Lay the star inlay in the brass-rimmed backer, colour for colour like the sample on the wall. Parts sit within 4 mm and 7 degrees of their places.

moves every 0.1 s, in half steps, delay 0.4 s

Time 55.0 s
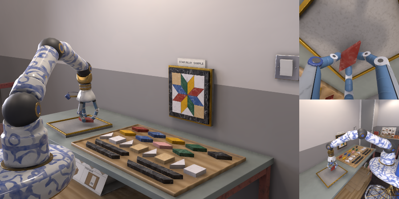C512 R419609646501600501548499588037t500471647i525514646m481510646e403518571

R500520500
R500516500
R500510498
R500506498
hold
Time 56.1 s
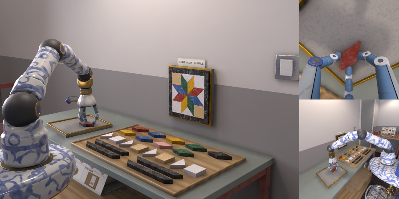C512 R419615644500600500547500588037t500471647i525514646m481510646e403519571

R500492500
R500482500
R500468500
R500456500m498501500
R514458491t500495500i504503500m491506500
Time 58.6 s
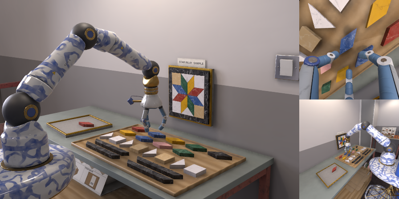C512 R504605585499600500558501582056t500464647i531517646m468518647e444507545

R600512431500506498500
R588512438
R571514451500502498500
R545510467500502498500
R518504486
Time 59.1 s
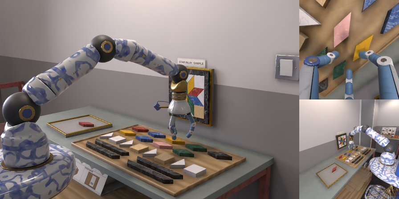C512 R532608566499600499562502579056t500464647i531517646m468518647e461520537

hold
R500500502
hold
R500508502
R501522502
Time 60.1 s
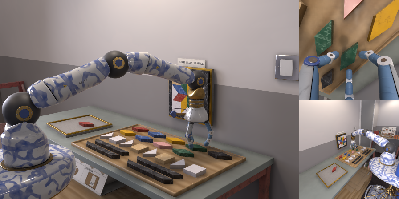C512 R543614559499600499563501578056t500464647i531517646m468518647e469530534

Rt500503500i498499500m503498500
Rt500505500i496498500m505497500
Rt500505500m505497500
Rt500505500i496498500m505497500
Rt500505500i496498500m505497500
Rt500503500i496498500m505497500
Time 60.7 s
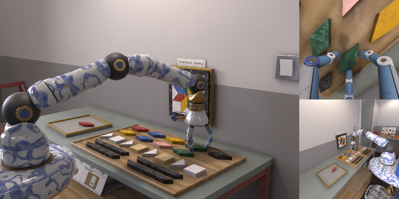C512 R543616559500600499563501578053t500465647i530517646m470517647e469531534

Rt500502499i499499500m503498499
Rt500505498i495497498m506496497
Rt500509497i491494496m510494495
Rt500510497i490493496m511493495
hold
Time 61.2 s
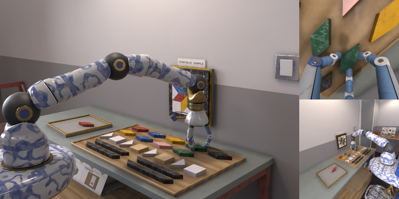C512 R543616559500600499563501578043t500470647i526515647m475514648e469531534

R500494500i492494497m508493497
R500488500
R500480500
R500472500
R500462500
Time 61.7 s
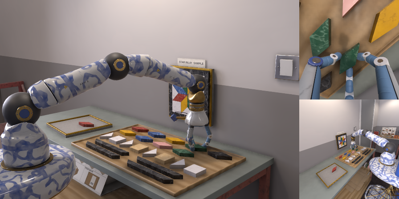C512 R543616559499600499563501578040t500471647i524514646m478514646e469531534

R498460500i493493497m507492497
R498474500
hold
R500498500
hold
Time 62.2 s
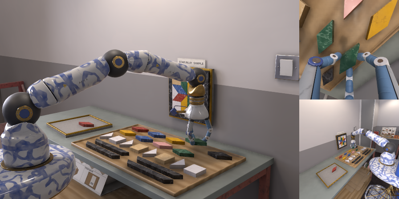C512 R543608559500600499563501578040t500471647i523514646m478514646e468528533

Ri494492497 B500501500
B500508500
B501520500
B502533500
B502542501
B502545501
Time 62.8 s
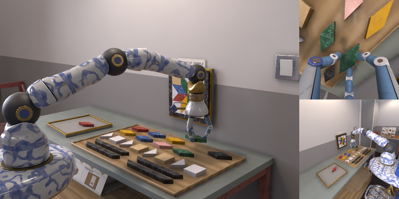C512 R542607559499600499563501578040t500470647i524514646m478513646e467527534

B502542501
Rt500511496i494492497m506492497 B502535500
B501525500
B500512500
hold
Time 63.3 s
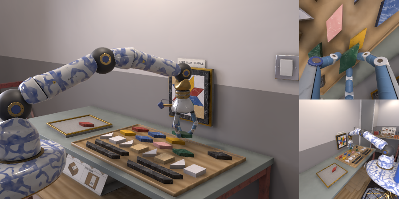C512 R529607575500600499563501578040t500470647i524514646m478513646e456527547

R503500497
hold
hold
hold
Ri495492497m505492497
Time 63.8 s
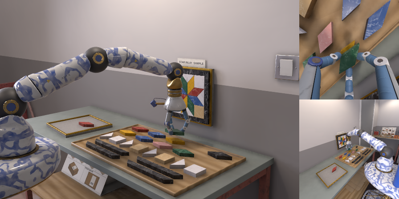C512 R524607581500600499563501578040t500470647i524514646m477513646e449527555

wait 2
R476496517500490500500
R451492536500478500500
R429488551500468500500
R416492560500462500500
R409494565500460502500
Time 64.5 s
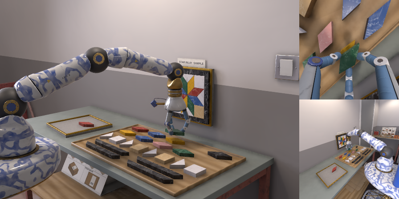C512 R522607583499600499560501580040t500470647i524513646m477513646e448525556

R409494565500460502500
R411496565500460502500
R409496565500460500500
R408498567500460500500
R408498567500460502500
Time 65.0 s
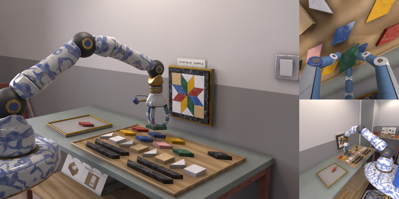C512 R499605599500600499529501596040t500470647i524513646m477513646e434511562

R411498565498460501500
R409500565500460502500
R409502565500460502500
R411500565500462500500
R409502565500462500500
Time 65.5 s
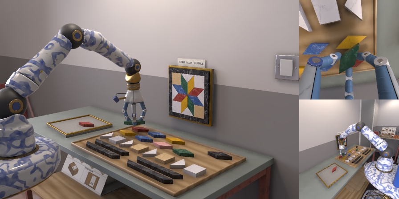C512 R474605617500600498490502600040t500470647i524513646m477513646e423505567

R409502563500460502500
R409504565500460502500
R411504565500460500500
R409506565500460500500e463516535
R409506565502460500500e463520536
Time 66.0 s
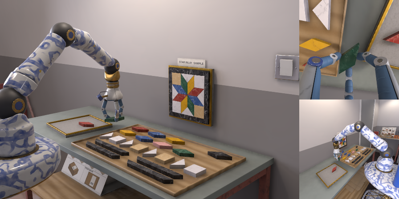C512 R451605633500600498458502591040t500470647i524513646m477513646e415504572

R409506565502460500500m504493498
R412508562500462500500
R427510551500468500500
R446508539500476500500
R473504520502486500500
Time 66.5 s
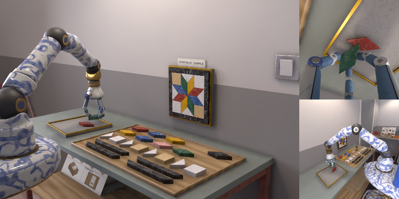C512 R424607653501600498424502565040t500470647i524513646m477513646e404510583

hold
R500498500
hold
R500500500
R502512499
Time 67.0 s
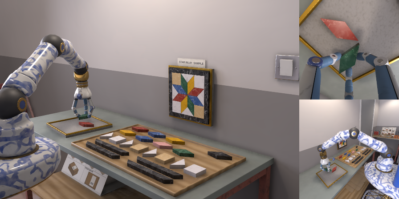C512 R412609662501600498413502549040t500470647i524513646m477513646e399515589

R502524499
R500524500
R499516498
R499510498
hold
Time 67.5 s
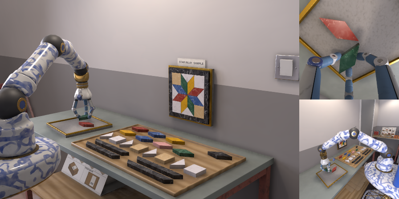C512 R412612662501600498413502549040t500470647i524513646m477513646e400516589

R500502500
hold
hold
hold
Rt500506498i498496499m502496499
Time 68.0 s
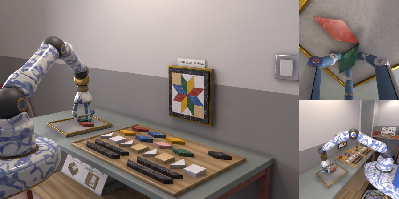C512 R412615661501600498413502549040t500470647i524513646m477513646e400517590

Rt500501500i499500500m501500500
Rt500499500i501500500m499500500
Rt500499500i502501500m498501500
Rt500498500
hold
Rm499500500
Rt500501500i501500500m497501500
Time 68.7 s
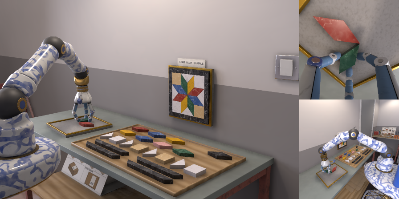C512 R412615661501600498413502549044t500468647i525515646m476514647e400517590

R500494500i501501500m498502500
R500482500
R500466500m499501500
R500454500
R514458491500510500500t500496500i504502501m496502500
R542472477500526500500
R571486461500544500500t500497499
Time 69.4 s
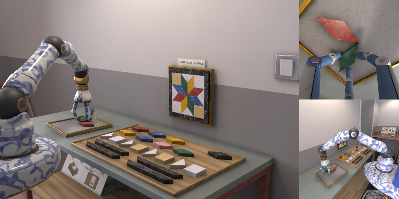C512 R412611662501600498413502549047t500468647i527516646m473516647e400515589

R596492450500560500500i502501500
R605496445500568500500
R608498443500570500500
R608502443500570500500
R610504443500568500500
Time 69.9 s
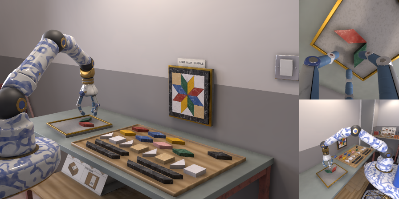C512 R426604654501600499433502574055t500464646i530518647m469518647e404509583

R610508442500568500500
R608510443500570500500
R608512443500570500500
R608516443500568500500
R596518449500560498500
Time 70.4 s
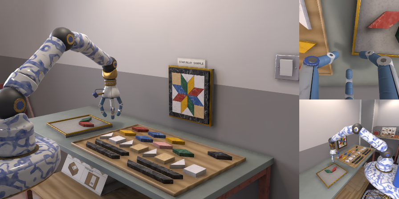C512 R456605638500600499493501600056t500464646i531518647m469518647e415509577

R576520458500548498500
R548516472500532498500
R521506489500514498500
hold
hold
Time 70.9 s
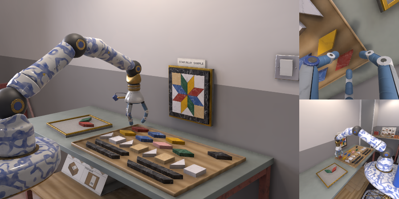C512 R482609624499600499551501586056t500464646i531518647m469518647e427516575

hold
R500516500500498500500
R500530500
R502528499
R500520498
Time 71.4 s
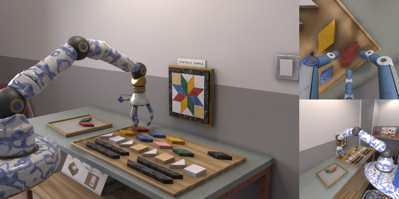C512 R485610623500600499556501583056t500464646i531518647m469518647e428517574

hold
hold
R500500500
Rt500504500i495497500m505497500
hold
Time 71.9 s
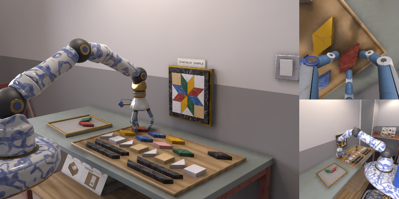C512 R485616623500600499555501583056t500464646i531518647m469518647e429520575

Rt500504500i495497500
Rt500504500i495497500m505497500
Rt500504500i495497500m505497500
Rt500501501i498499500m505497500
Rt500502499i496498498m504498498
Rt500506498i492495497m507496497
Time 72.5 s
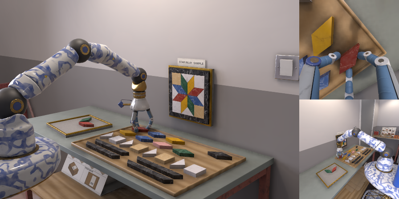C512 R485616623500600499555501583045t500469646i526515647m474515647e429520575

Rt500510496i489493495m510494495
Ri491493496
R500496500m507494496
R500492500m507493497
R500484500m506493497
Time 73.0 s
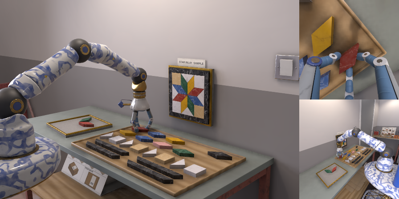C512 R485616623500600499555501583039t500470646i522514646m478514646e429520575

R500474500e491490502
R500466500t500508497i493492496
R498460500
R500466500
R500482500t500510497i494493497
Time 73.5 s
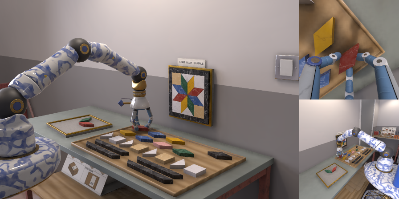C512 R485613623500600499555501583039t500470646i522514646m478513646e428518575

hold
hold
R475494511500498500500i495492497m505493497
R446490522
R421490531
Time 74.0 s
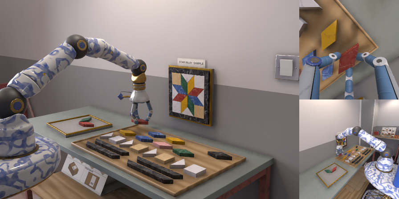C512 R485607623500600499555501583039t500469646i522513646m478513646e427516574

R405494535500498502500
R401494538
R401494538500498500500
R401498538498496500500
R400500540500496502500
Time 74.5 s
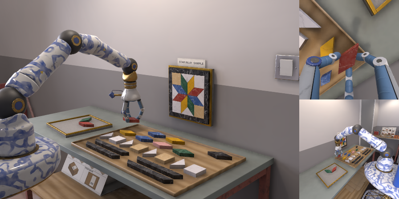C512 R469605629500600499554501584039t500469646i522512646m478512645e418510576

R400500540500498502500i496492498m504494498
R399500538500498502500
R398502540
R400504540500498502500
R401506538500496502500
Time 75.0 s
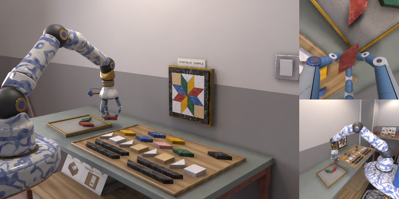C512 R442605640500600499552501585039t500469646i522512646m478512645e404505579

R401506538
R401508538500498500500m503493498
R403510537500498500500
R419510532500498502500
R439510523501498502500
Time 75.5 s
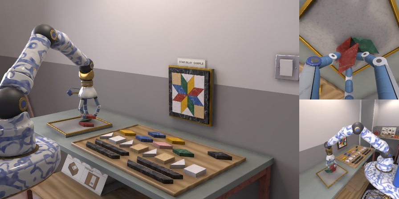C512 R417606649499600498550502587039t500469646i523512646m478512646e394505583

R468506513
hold
hold
hold
hold
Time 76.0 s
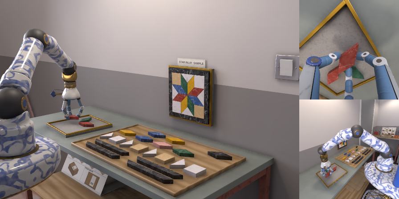C512 R395609658499600499549502587039t500468646i523512646m478512646e383509588

hold
hold
R500498498
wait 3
R502514500498500501500
R502526500
R502526499500502502500
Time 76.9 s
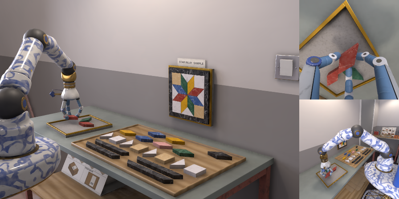C512 R395609658499600499549502587039t500468646i523512646m478512646e383509587

R503516497e497506503
R503510497
R500506498
hold
hold
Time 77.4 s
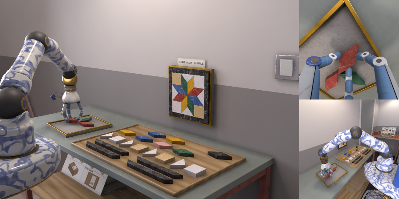C512 R396614657497600498549503587039t500468646i523512646m478512646e384512589

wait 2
Rt500508497i497494498m502495499
R500500500t500503499i499498499m501498499
Rt500499500i501500500m499500500
Rt500499500i501501500m499501500
Rt500499500i502501500m498501500
Rt500499500m498501500
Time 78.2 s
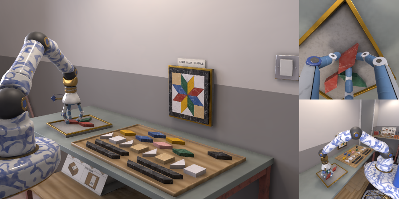C512 R396615657497600498549503587040t500468646i523512646m477512646e383512589

R500498500t500499500
R500488500
R500474500t500501500i503502500m497502500
R500460500t500502500i504502500
R505454497t500499500i505503500m495503501
R523466479i504503500m496503501
R548482460
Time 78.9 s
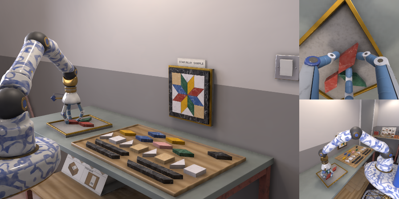C512 R396613657497600498549503587045t500465647i525514646m475514646e383511589

R571490443500502500500t500499500
R586494430500504500500m499501500
R592494423
R592496421499504498500
R592498423499504498500
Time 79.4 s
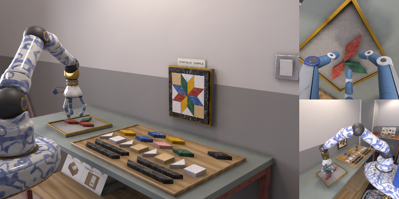C512 R403605651497600498549503587054t500465647i531517646m470517647e387503582

R591498425
R592498423498504500500
R592500421
R592500423500504498500
R592500423e532496477
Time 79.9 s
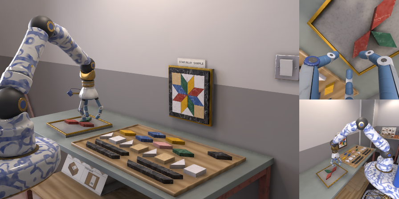C512 R428604630498600499552502585056t500464647i531518646m469518647e398495571

R592500423498502500500
R591502425498504500500
R592504423
R590504422500504498500
R590504422
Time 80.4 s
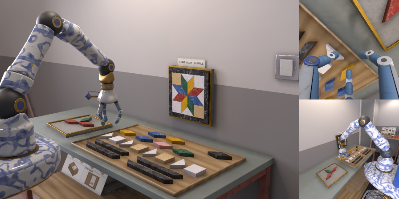C512 R453604609498600499555502584056t500464647i531518646m469518647e409494564

R592504423499502498500
R592504423499504498500
R591504425
R590506422500504498500
R590508422
